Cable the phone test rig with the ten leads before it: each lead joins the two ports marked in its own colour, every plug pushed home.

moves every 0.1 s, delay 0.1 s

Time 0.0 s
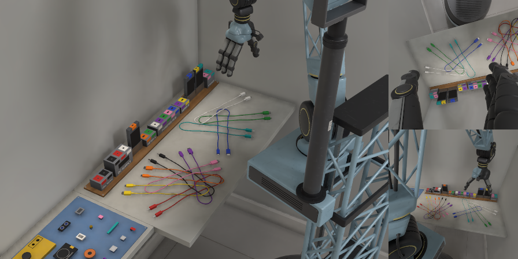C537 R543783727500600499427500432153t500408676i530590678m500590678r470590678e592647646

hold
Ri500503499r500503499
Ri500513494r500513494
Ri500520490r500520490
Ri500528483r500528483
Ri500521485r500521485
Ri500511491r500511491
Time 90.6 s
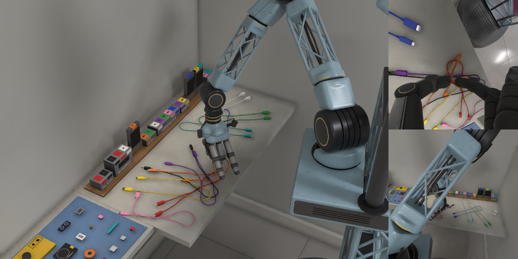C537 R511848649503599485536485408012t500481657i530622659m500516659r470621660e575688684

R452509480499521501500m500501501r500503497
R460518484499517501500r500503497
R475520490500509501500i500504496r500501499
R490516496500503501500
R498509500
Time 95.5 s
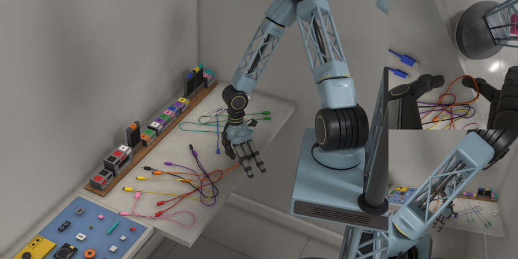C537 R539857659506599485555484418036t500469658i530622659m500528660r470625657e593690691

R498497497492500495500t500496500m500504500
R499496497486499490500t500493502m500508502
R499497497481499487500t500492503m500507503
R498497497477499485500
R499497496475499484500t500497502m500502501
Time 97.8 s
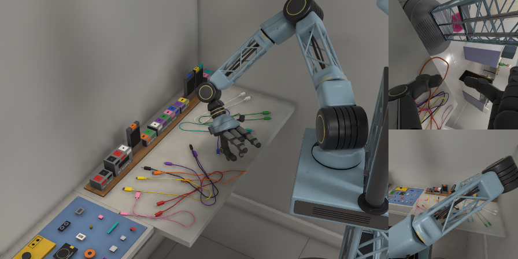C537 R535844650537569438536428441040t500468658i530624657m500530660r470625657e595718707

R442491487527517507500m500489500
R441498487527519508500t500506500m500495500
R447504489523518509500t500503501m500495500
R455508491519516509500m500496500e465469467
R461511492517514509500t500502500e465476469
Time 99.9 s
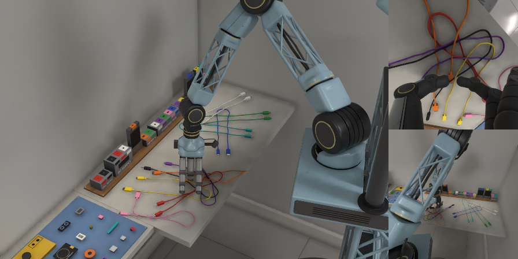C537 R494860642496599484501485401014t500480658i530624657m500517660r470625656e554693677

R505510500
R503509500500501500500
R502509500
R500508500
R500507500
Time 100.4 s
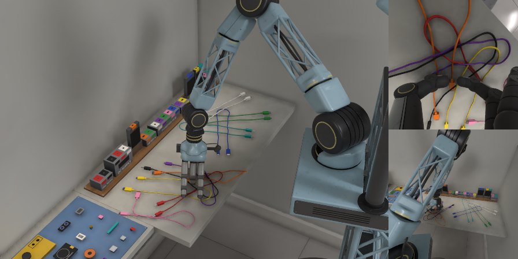C537 R496865642496599484499484401014t500480658i530624657m500517660r470625656e551696677

R500505500
R500504500
R500504500
R500504500
hold
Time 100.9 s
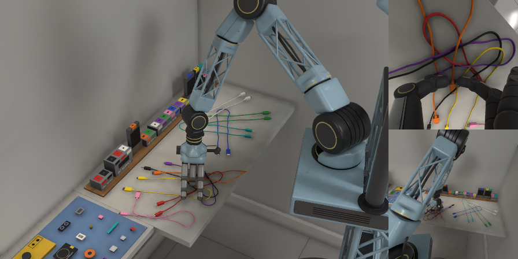C537 R496867642496599485498485401014t500481657i530624657m500517660r470625656e550696676

hold
hold
R501503499499500500500
Rt500499502
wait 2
R500502499
Rt500501502m500498500
Rt500504501m500495500
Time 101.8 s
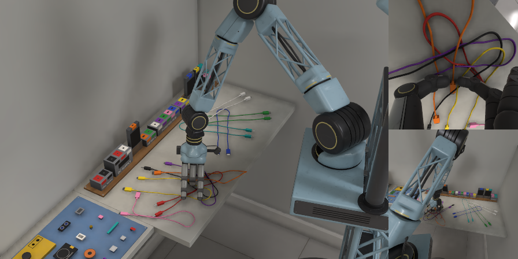C537 R496867642496599485498485401014t500481657i530624657m500517660r470625656e550696676

R500502499t500504500m500495500
Rt500504500m500495500
Rt500504500m500495500
Rm500495500
Rt500504500m500495500
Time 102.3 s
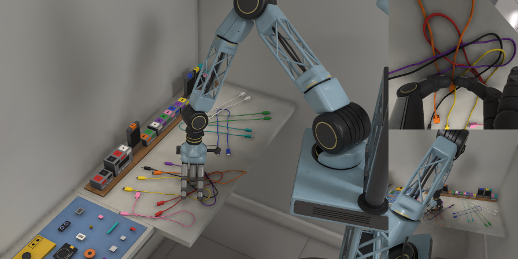C537 R496867642496599485498485401003t500485658i530624657m500511660r470625656e550696676

Rt500504500m500494499
Rt500504500m500494499
R501499499t500504500m500494499
R501497499t500502499m500496498r500499501
R502496501500503500500t500504498i500498502m500493496r500495504
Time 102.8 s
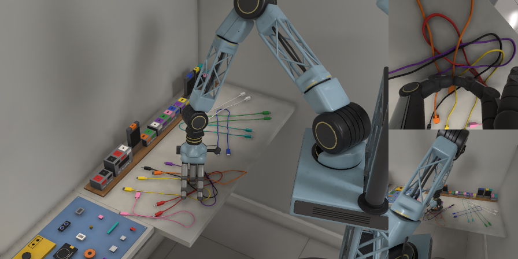C537 R496866642496599485498485401000t500488659i530624657m500508662r470625656e551696676

R503495503500507500500t500505497i500495504m500492495r500493506
R504493506500517500500i500492507m500491495r500492506
R505493509499528500500i500492506m500490494r500492506
R505494510499535500500t500506496i500492506r500492506
R505495509500537500500i500492506m500489493r500492505
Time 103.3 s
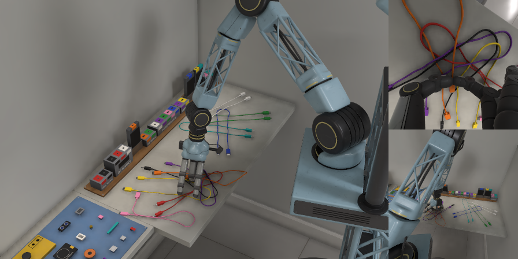C537 R497864645492599486469484406000t500488659i530616665m500507662r470615664e550689670

R503496508500537500500t500507496i500492505m500488493r500492505
R502497509500537500500m500488492r500492505
R503499512500536500500t500508495i500497502m500487491r500494504
R503500513500534500500i500496502m500486491r500494504
R502501514501524500500i500495502r500495503
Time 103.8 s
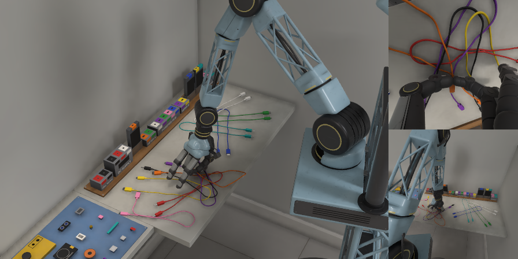C537 R499862651485599494417484447000t500488659i530607670m500507661r470604672e543682655

R502503515501512500500t500509494i500496502m500485490r500496502
R501506514i500495503m500484490r500496502
R501508512t500510494i500494503m500484489r500496502
R500507507500500500500
R499505503t500509494i500498501
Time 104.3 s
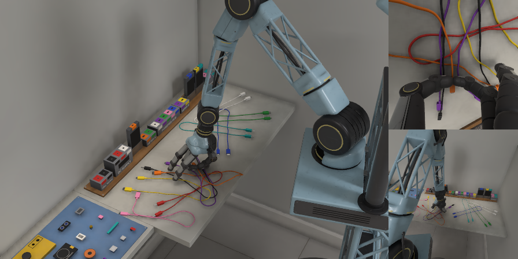C537 R500865658484599497409484461000t500488658i530598675m500507661r470598675e542684657

R500503500t500504496i500507497m500491493r500506497
R500502500t500494499i500518489m500505497r500517490
Rt500488499i500522485m500514498r500523485
Rt500487501i500519486m500516500r500521485
Rt500490501i500512491
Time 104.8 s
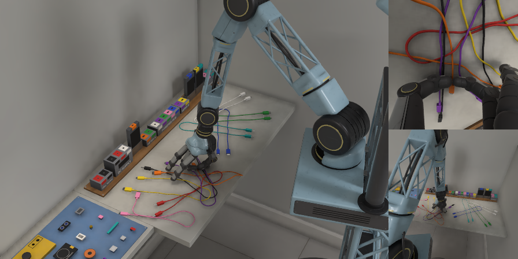C537 R499866658484599497409484462010t500481657i530616664m500515659r470615665e541685657

Rt500494501i500506495m500505501
Rt500496500
R501501500r500501499
Rt500497501
hold
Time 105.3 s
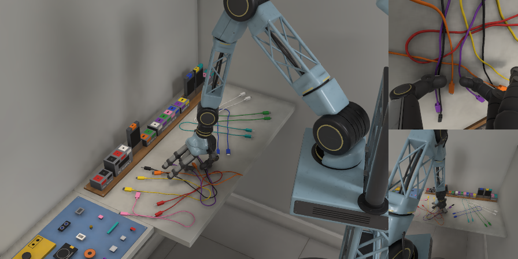C537 R499866658484599497409484462025t500475657i530624657m500523660r470624657e541685657

R500499500
R500494500
R501489500t500501501m500498500
R501483500t500502500m500497499
R500480499t500508497i500495505m500489495r500495504
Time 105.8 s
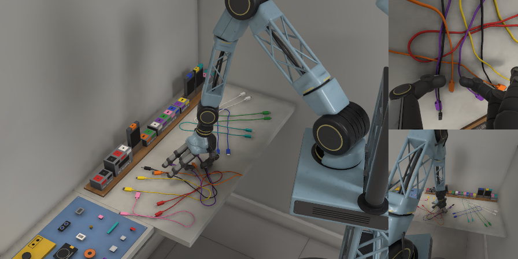C537 R500863658484599497409484462025t500473658i530624657m500522660r470624657e544682656

R501479496500498500500t500503500i500501500m500498500r500501500
R503479491500493499500t500504500m500498501r500501499
R508477483500484499500
R512478475500477500500t500503501i500501499
R513493474500476500500t500506497i500499501m500489495r500497503
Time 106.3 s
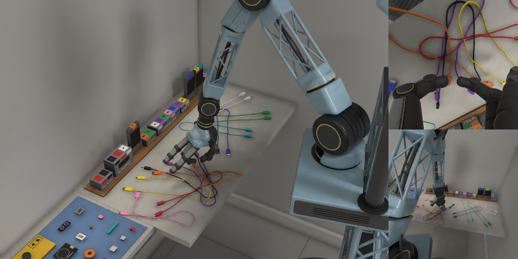C537 R502852653485599495416485448015t500479658i530624658m500517660r470624657e555673655

R510510477500480500500t500501500i500501499m500499500r500501500
R505519485499488500500t500501500m500498500
R502516494i500502498m500505503
R501509499
R500503500500500500500
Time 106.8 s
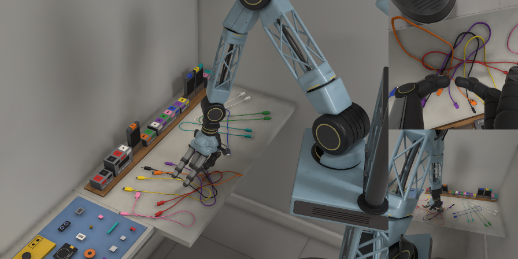C537 R506856644486599491431484429010t500481658i530623659m500515659r470624658e550677656

Ri500503497
hold
hold
hold
R500500500
hold
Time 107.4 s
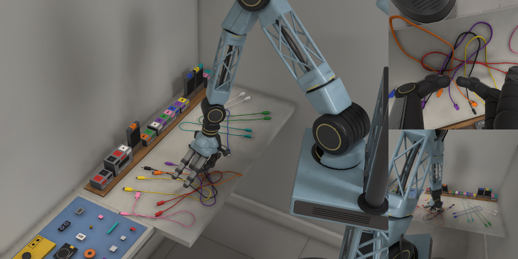C537 R506856644486599491431484429012t500482657i530622659m500516660r470623658e550677656

hold
R501505497500503500500
R503511495500505500500
R503514493500506500500
R503514494500506500500
R503513496500505500500
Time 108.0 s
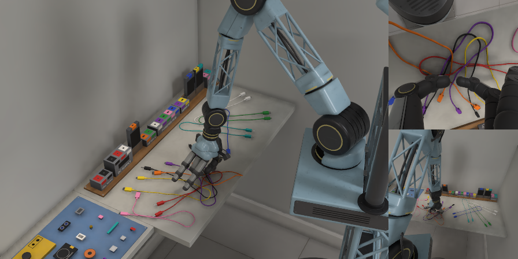C537 R506861643486599492426484434012t500482657i530622659m500516660r470623658e542679651

R502512498
R501509499
R500507499
R500506500
R500505500
